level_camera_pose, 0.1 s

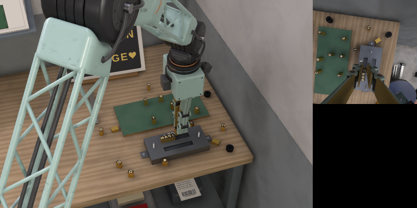R 60 996 920, -1 100 0, 29 0 -96, 15. Base. Camera 1077, -1 70 71, 100 1 0
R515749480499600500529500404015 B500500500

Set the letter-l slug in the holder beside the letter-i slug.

R515749480500600500529500404000
